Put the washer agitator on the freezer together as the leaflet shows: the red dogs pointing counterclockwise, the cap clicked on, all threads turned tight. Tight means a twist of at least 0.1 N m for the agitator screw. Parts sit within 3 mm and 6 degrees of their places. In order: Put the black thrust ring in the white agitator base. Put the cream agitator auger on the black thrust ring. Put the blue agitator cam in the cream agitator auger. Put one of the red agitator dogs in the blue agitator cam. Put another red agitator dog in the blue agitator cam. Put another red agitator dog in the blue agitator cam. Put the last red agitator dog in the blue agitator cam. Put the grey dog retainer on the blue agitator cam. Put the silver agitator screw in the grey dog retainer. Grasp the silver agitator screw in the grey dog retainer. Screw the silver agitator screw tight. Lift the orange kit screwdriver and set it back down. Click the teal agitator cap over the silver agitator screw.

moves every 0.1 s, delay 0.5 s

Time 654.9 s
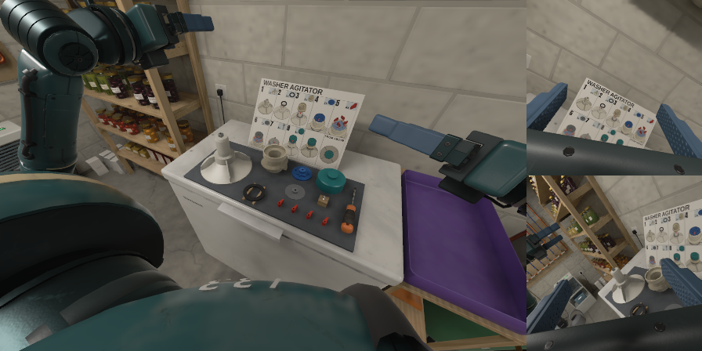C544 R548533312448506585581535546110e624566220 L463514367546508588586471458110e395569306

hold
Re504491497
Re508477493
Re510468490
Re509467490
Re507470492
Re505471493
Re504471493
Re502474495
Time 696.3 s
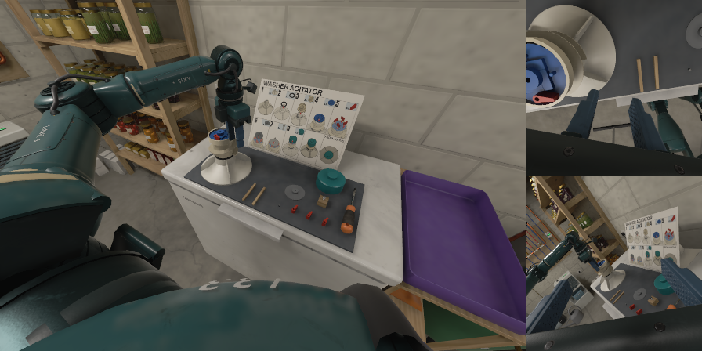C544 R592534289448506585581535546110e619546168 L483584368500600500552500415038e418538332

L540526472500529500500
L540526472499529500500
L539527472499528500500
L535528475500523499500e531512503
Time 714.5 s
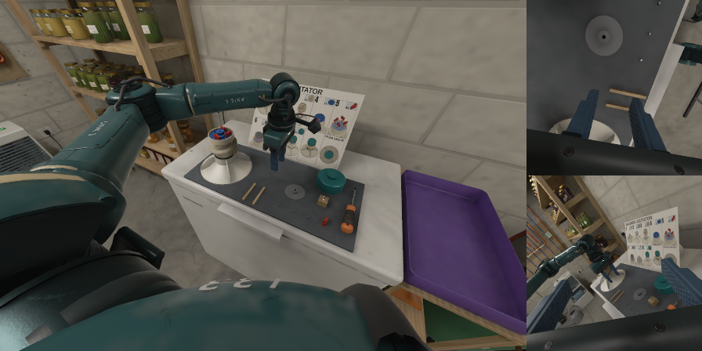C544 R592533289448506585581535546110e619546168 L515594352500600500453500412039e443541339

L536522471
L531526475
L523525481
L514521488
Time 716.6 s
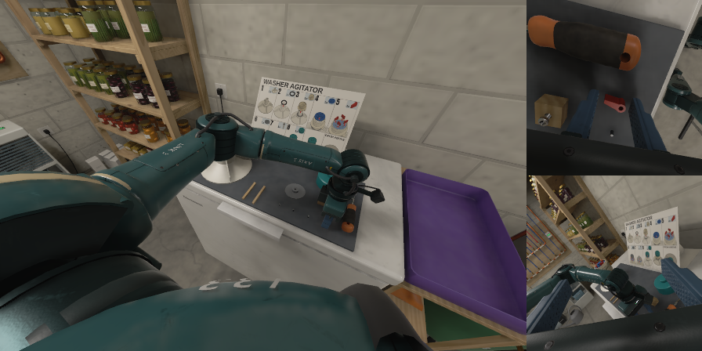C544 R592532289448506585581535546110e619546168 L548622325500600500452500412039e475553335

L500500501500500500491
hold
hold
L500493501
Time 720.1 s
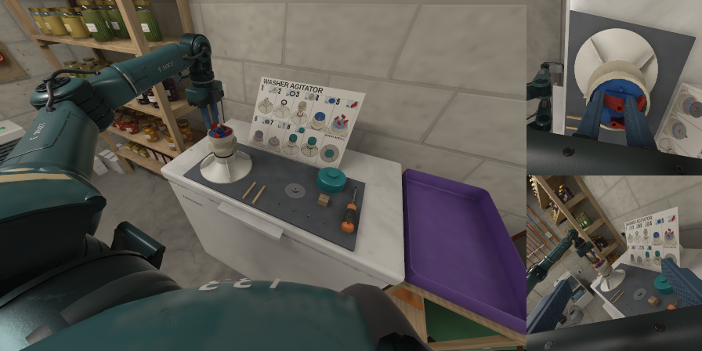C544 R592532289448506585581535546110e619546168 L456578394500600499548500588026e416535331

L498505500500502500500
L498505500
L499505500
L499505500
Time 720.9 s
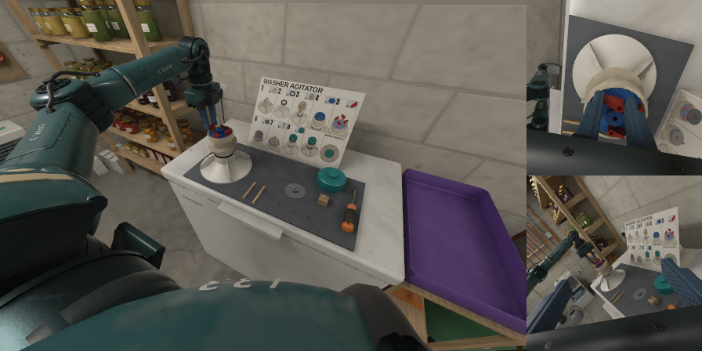C544 R592532289448506585581535546110e619546168 L455580394500600500549500587026e415536331

L500504500
hold
hold
L500501500500500500510
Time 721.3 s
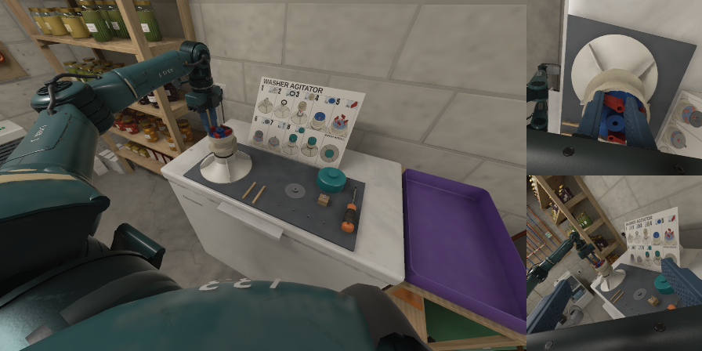C544 R592532289448506585581535546110e619546168 L455583394500600500549500587026e415537331

L500501500500500500509
hold
hold
L500498500
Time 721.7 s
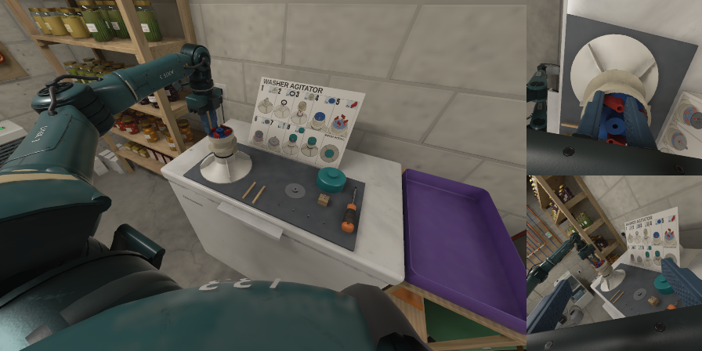C544 R592532289448506585581535546110e619546169 L455584394500600500549500587026e415537331

L500492500
L502485499500502500500e502491501
L514483493501508501500
L528486486502515503500
L540495480503522504500
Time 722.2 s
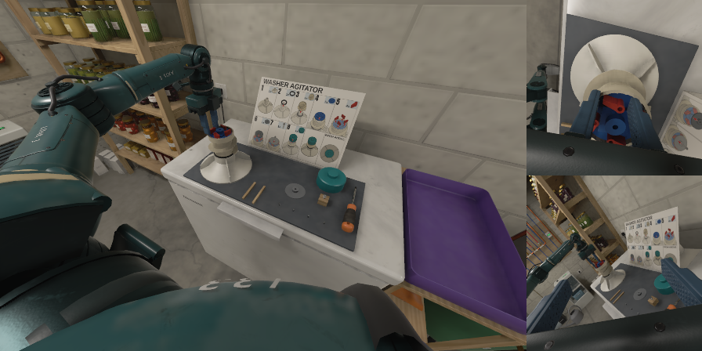C544 R592532289448506585581535546110e619546168 L455584394500600500549500587035e415537331

L546503477504525504500
L547513476505527503500
L547519477506528502500
L546524478506528501500
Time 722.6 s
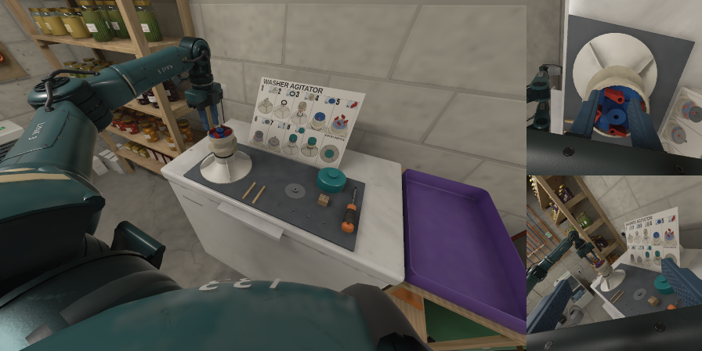C544 R592532289448506585581535546110e619546168 L459579392499600501555500583035e416534331

L546525479506527501500
L545526479505527501500e518506507
L545525478505527501500
L545525478506526501500
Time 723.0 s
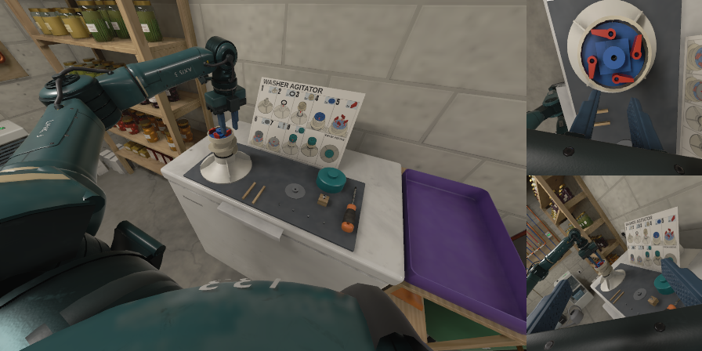C544 R592532289448506585581535546110e619546168 L475580383495600508579499561035e419535333

L546525478506526501500
L546526478506527501500
L545526478506526501500
L540529480505522500500
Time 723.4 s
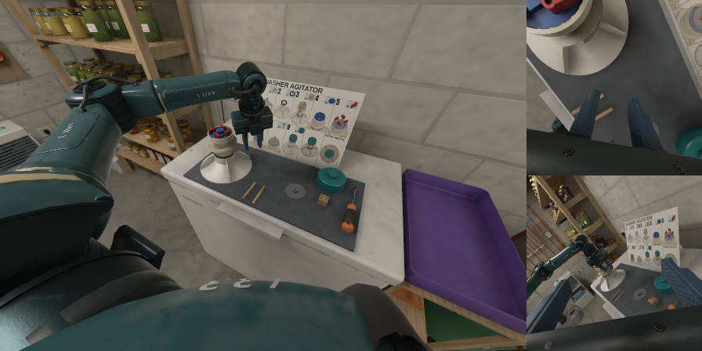C544 R592532289448506585581535546110e619546168 L496592373499598518598497520035e428539336

L534530483504517500500
L523526489502509500500e520509501
L513518494
L505509498
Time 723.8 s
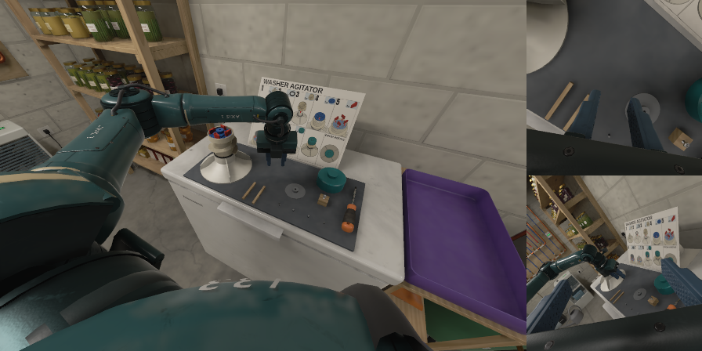C544 R592532289448506585581535546110e619546168 L513601364505597525599498486035e436542338

hold
hold
hold
L500504500
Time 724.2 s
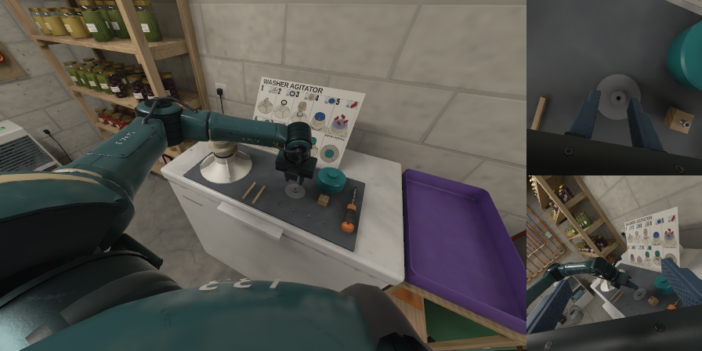C544 R592532289448506585581535546110e619546168 L528614357511595528592500462035e448548339

L500508501
L501512501
L501512501
L500511500
L500509500
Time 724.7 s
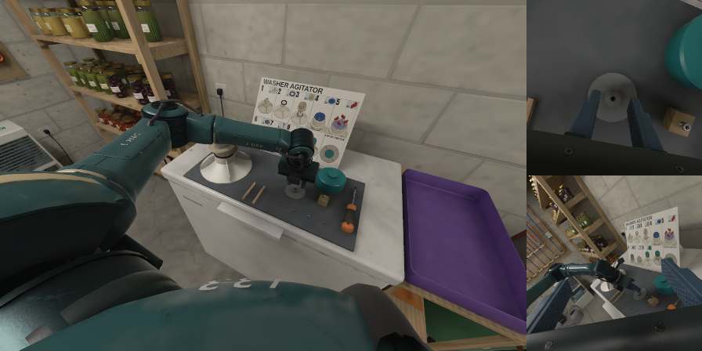C544 R592532289448506585581535546110e619546168 L529615356512595528593500462035e448549339

L500505500
hold
hold
L500500501500500500479
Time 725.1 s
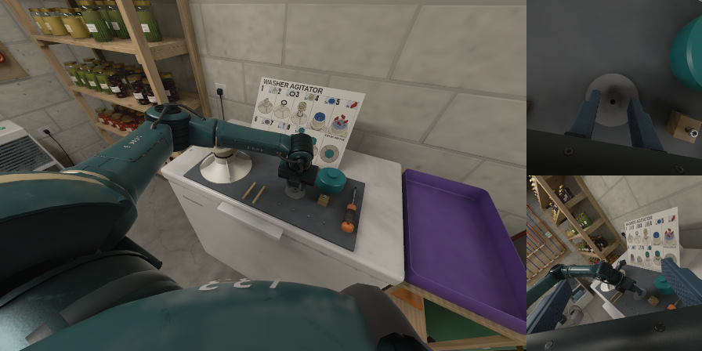C544 R592532289448506585581535546110e619546168 L529620357512595528593500462035e449551339

hold
hold
hold
hold
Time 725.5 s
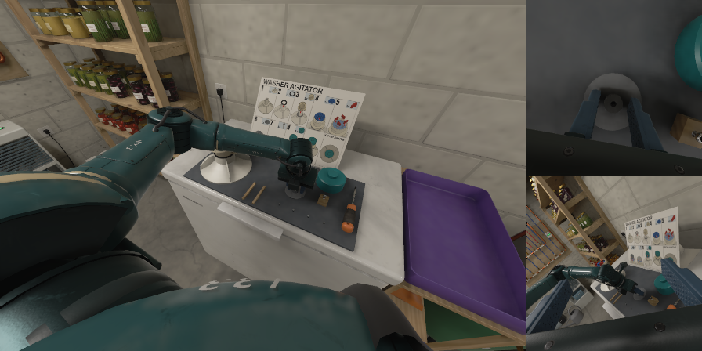C544 R592532289448506585581535546110e619546168 L529622357512595528593500462035e449552339

hold
L500500499500500500490
hold
L500500500
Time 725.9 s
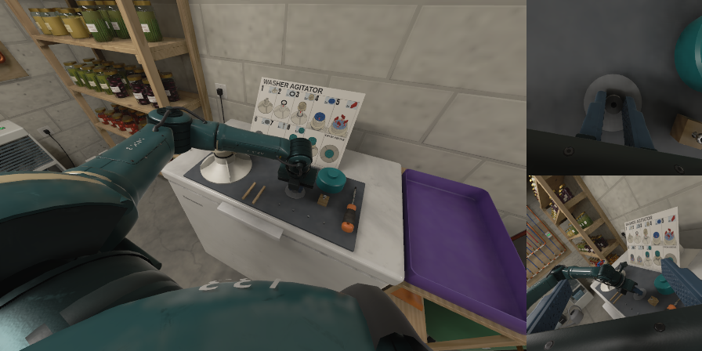C544 R592532289448506585581535546110e619546168 L529622357512595528593500462021e449552339

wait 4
L500493500
L498484501
L492472504
L485464507
L476461513
L468463517500501500500
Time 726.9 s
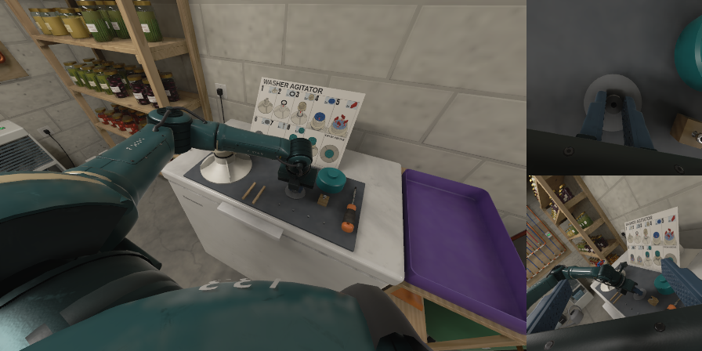C544 R592532289448506585581535546110e619546168 L529622357512595528593500462021e449551339

L463465519
L461466520
L462467520e467483490
L462467520
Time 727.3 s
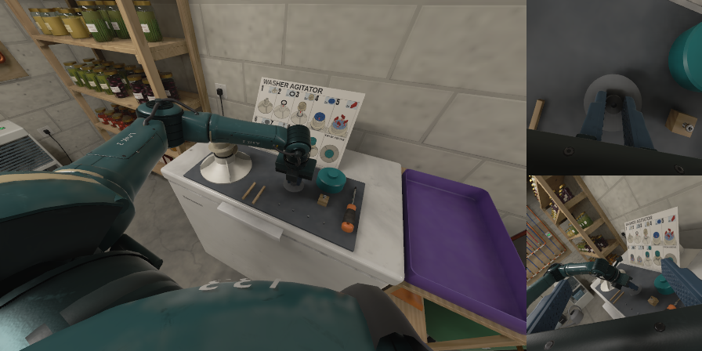C544 R592532289448506585581535546110e619546168 L525609359512595529593500462021e442545339

L462467520
L461468520
L459473521499501500500
L457478522
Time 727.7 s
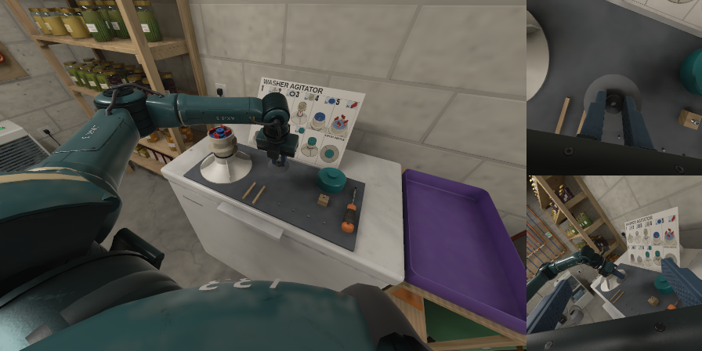C544 R592532289448506585581535546110e619546168 L509595367513595529592499461021e427538336

L457488523
L460496522
L469501516
L480501511
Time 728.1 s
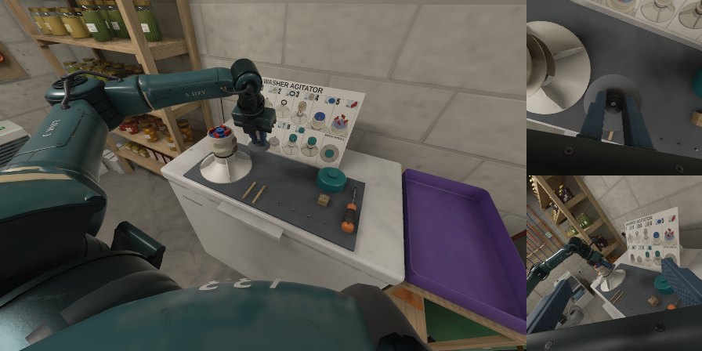C544 R592532289448506585581535546110e619546168 L493581376513595529592500461021e416534331

L491501505
hold
L500500500
hold
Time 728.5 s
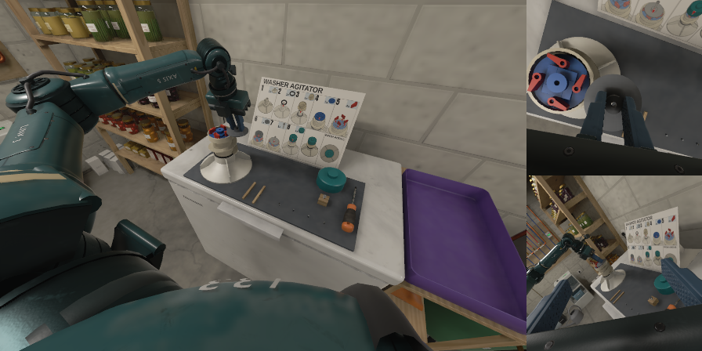C544 R592532289448506585581535546110e619546168 L476576385513595528592499460021e408535326

L499500501
L495500503
L490501505
L483502509
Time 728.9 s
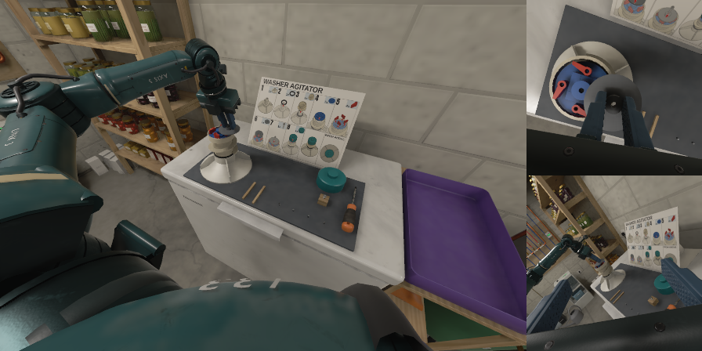C544 R592532289448506585581535546110e619546168 L472577387513595528592499460021e407535326

L479503512
L482504510501499501500
L489505506
L495506503
L498506501
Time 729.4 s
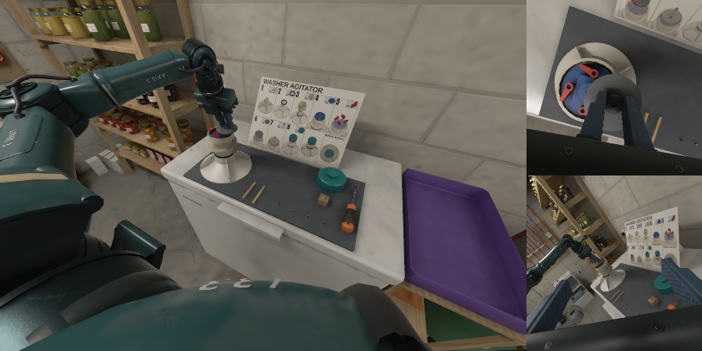C544 R592532289448506585581535546110e619546168 L470577389513595528592499460021e406535325

L499504500
hold
L500501500
hold
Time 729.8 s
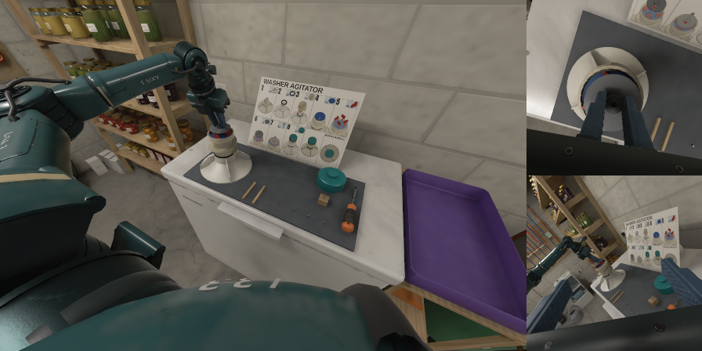C544 R592532289448506585581535546110e619546168 L463579393512595529592501461021e404537324

L500501500499500500511
hold
hold
hold
L501498500
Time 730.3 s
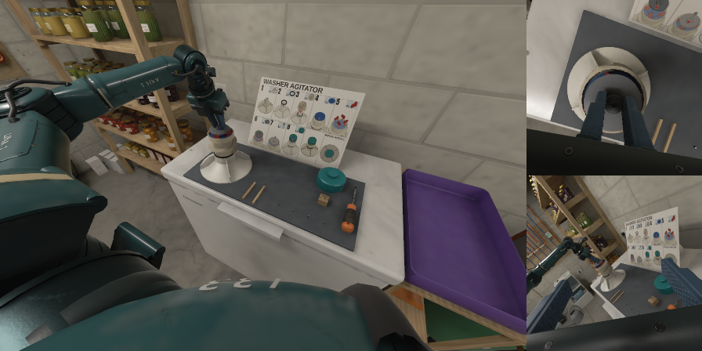C544 R592532289448506585581535546110e619546169 L463580393512595529592501461021e404537324

L501493500
L502487499e501492500
L513486493499495500500
L527490486498490500500
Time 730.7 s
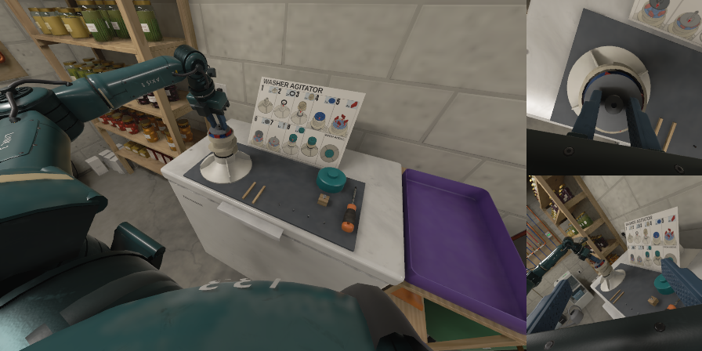C544 R592532289448506585581535546110e619546168 L463580393512595528592500461032e404537324

L538497480496486501500
L543503477496484501493
L544508476496484500500
L543512476495483499500
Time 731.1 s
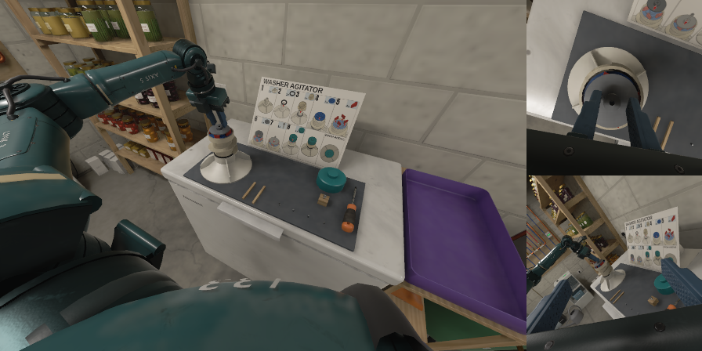C544 R592532289448506585581535546110e619546169 L465576392511595528593500464032e405534324

L543515477495483499500
L544518476495483499500
L544519476495483498500
L544518476495483498500e537501511
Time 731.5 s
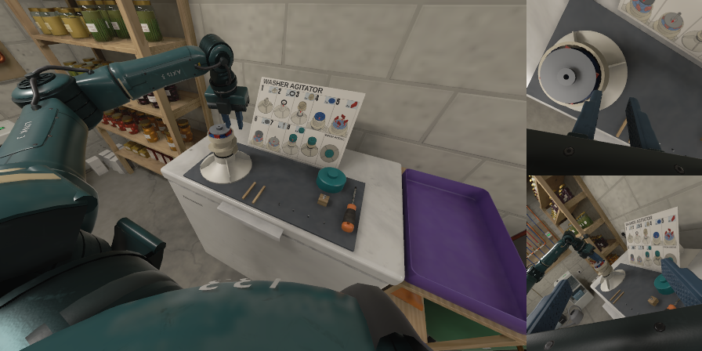C544 R592532289448506585581535546110e619546168 L482577382504597525599499484025e415533331

L543518477495483498500e537502509
L544517477496483498500
L544518476495483498500
L544518476495483498500
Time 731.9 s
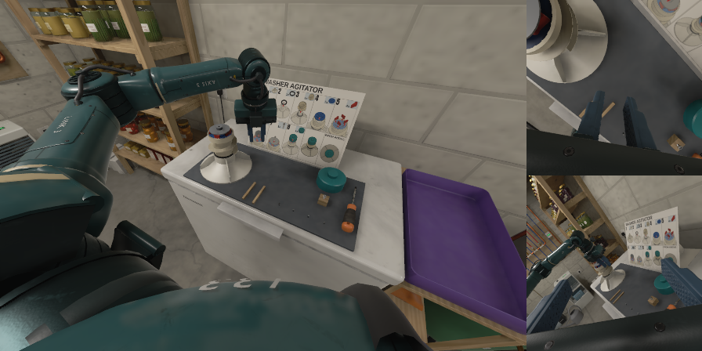C544 R592532289448506585581535546110e619546168 L498583373501598519600498506025e425534335

L543518476495483499500
L544518476496483499500
L544518477496483498500
L542520477496483498500
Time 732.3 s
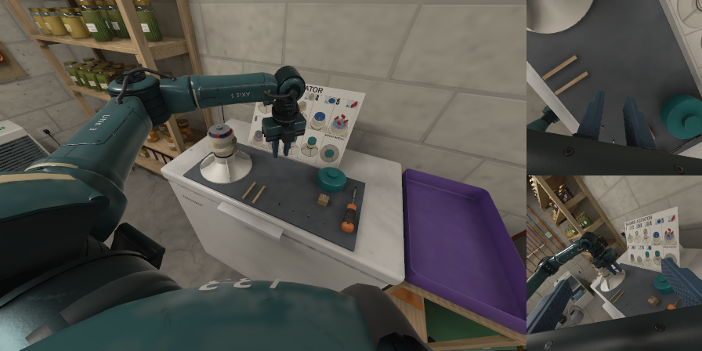C544 R592532289448506585581535546110e619546168 L518591362499599511594497534025e445537340

L537523480496487498500
L530525484498492499500
L519522490499496499500
L511516495
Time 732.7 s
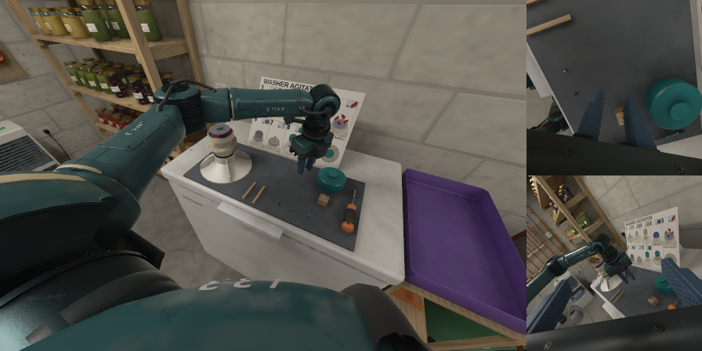C544 R592532289448506585581535546110e619546168 L537599352499600504582499557025e463541339

L504509498
hold
hold
hold
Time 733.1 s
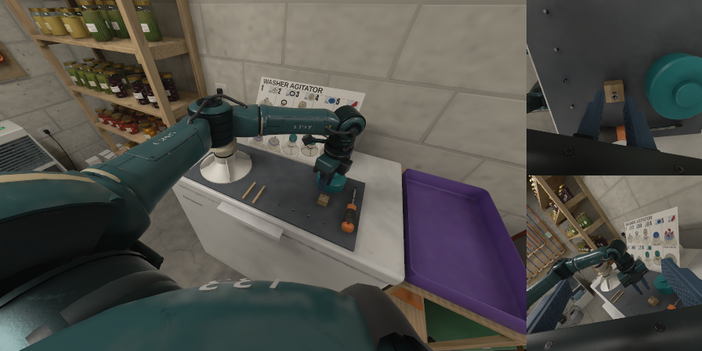C544 R592532289448506585581535546110e619546168 L549608345500600500574500568025e475547336

L500505500
L499510500
L499513499
L499512500
L500507500
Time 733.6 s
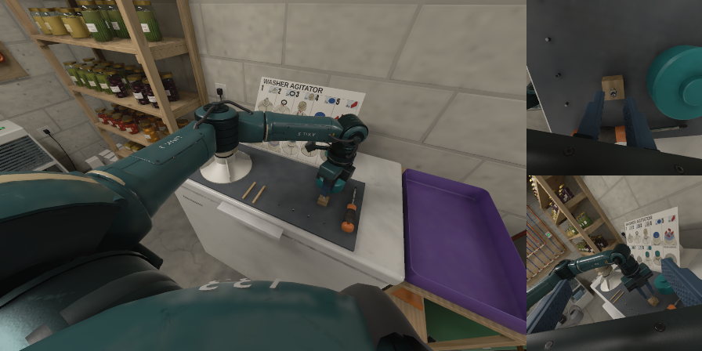C544 R592532289448506585581535546110e619546168 L551611344500600500574500568025e476548335

hold
hold
L500500500500500500475
hold
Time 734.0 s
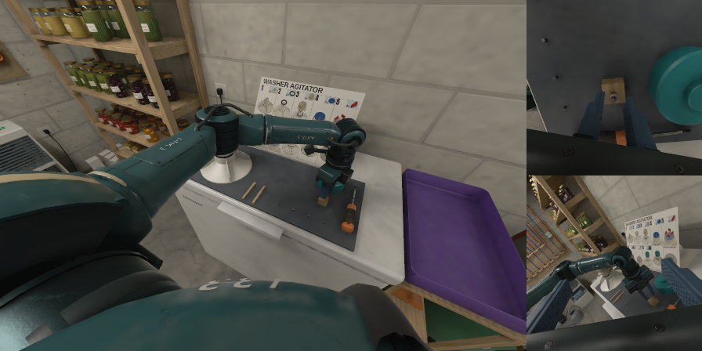C544 R592532289448506585581535546110e619546168 L550615344500600500574500568025e476550335

hold
hold
hold
hold
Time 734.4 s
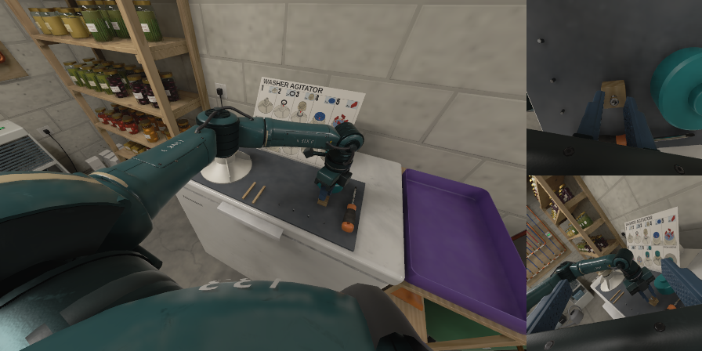C544 R592532289448506585581535546110e619546168 L550616344500600500574500568025e476551335

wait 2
L500493500
L500483500
L500468500
L498459501500499500500
L486459507500494500500
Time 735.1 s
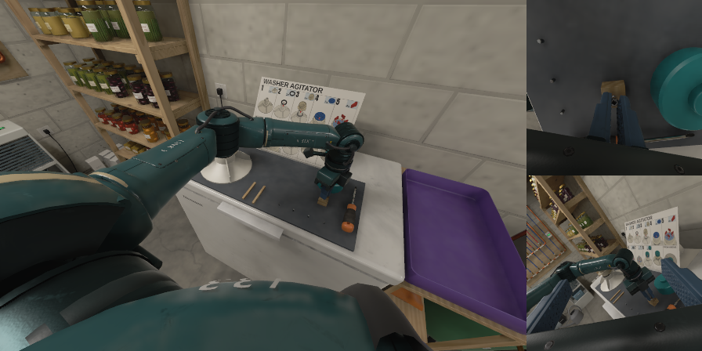C544 R592532289448506585581535546110e619546168 L550616344500600500574500568009e476551335

L472465515500489500500
L461473521500486500500
L456478523499484500500
L454480524499483501500
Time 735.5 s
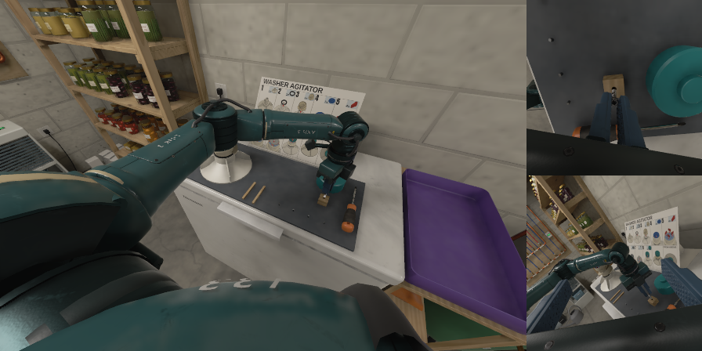C544 R592532289448506585581535546110e619546168 L550607344500600500574500568009e475547336

L453480525500483501500
L454480525500483500500
L454480525500483500500
L454480524500483500500
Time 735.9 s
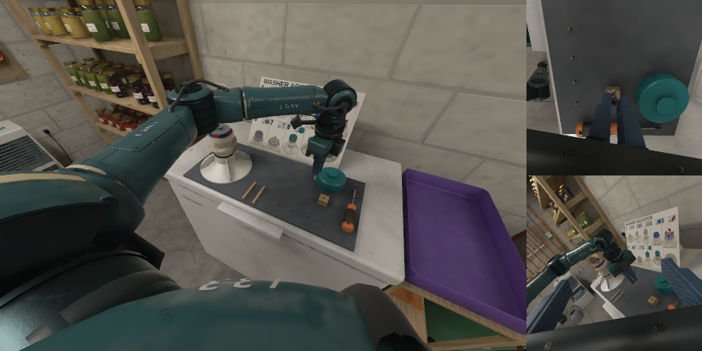C544 R592532289448506585581535546110e619546168 L538593351501600501562499579009e465540339

L454480524500483500500e468489495
L454480524500483500500
L454481525500483501500
L454481525500482501500
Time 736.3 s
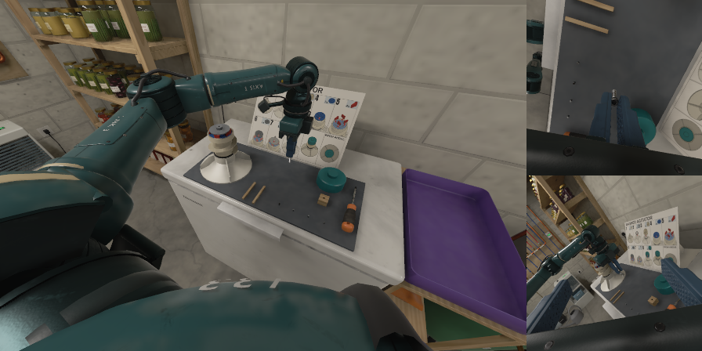C544 R592532289448506585581535546110e619546168 L516583363500600500537500593009e445536340

L454481525500482500500
L453483524500483500500
L452488525500483500500
L454494524500484500500
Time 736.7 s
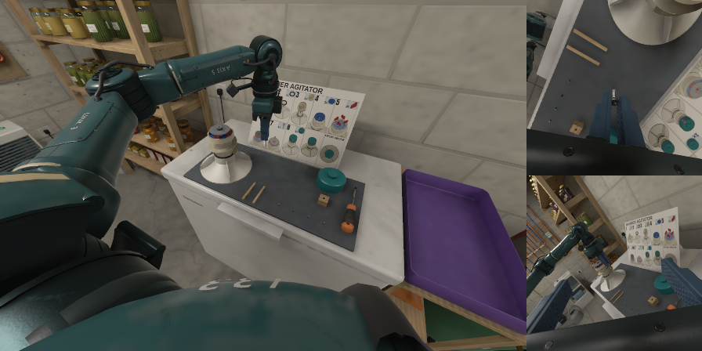C544 R592532289448506585581535546110e619546168 L497575373500600500513500599009e432533337

L458499522500485500500
L468501517500489501500
L479501511500493501500
L491501505
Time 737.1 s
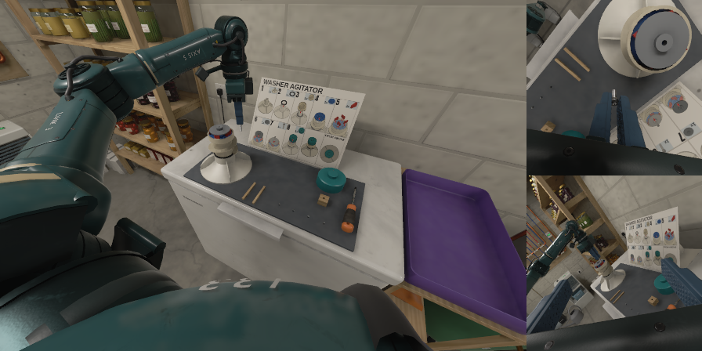C544 R592532289448506585581535546110e619546168 L480569382500600500490500600009e425531335

L497501502500499500500
hold
hold
hold
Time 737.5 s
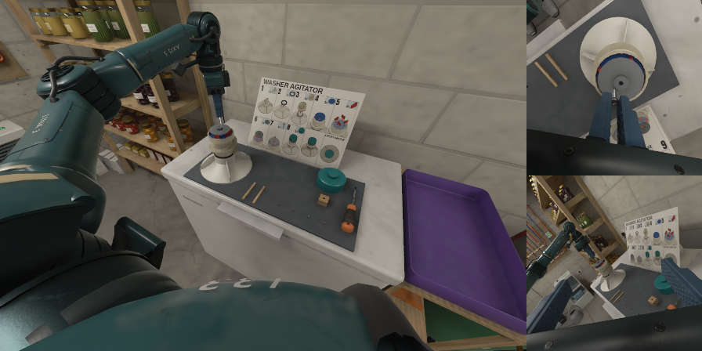C544 R592532289448506585581535546110e619546168 L463568391500600500471500596009e420531333

L500502500
L500504500
L500506500
L500506500
L500506501
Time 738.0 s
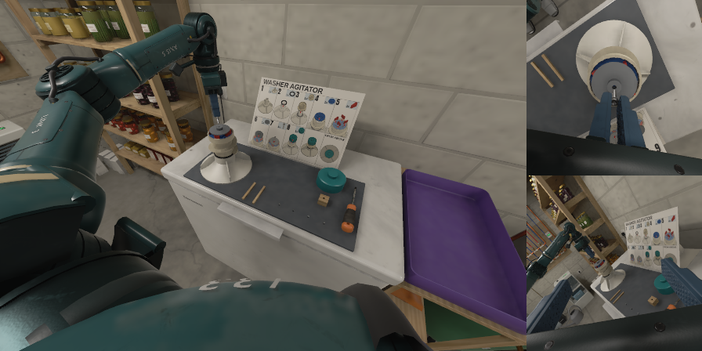C544 R592532289448506585581535546110e619546168 L462568392500600500470500595009e420531333

L500505501
L500505500
L500506500
L500506500
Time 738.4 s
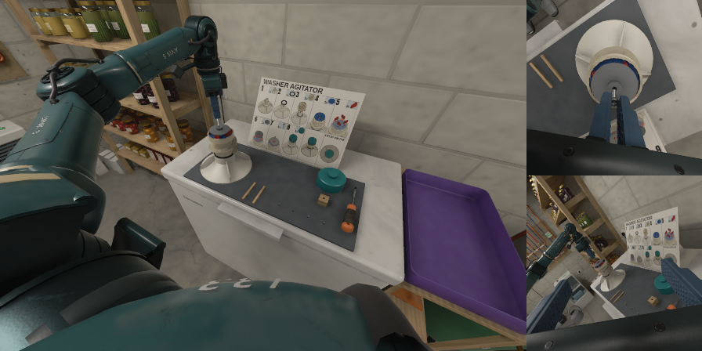C544 R592532289448506585581535546110e619546168 L462570392500600500470500595009e419532333

L500506500
L500506500
L499506500
L499505500
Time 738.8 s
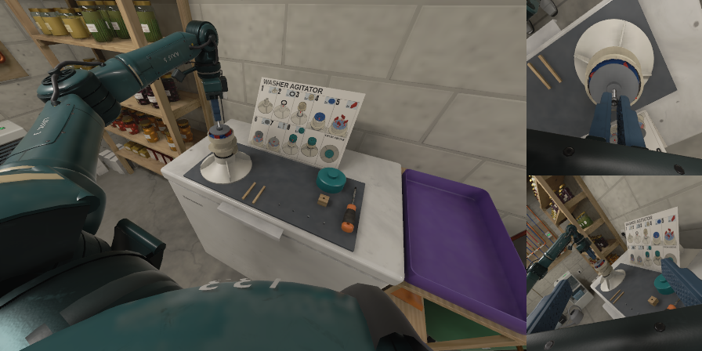C544 R592532289448506585581535546110e619546168 L463573392500600500470500595009e419533332

L500505500
L500506500
L500506500
hold
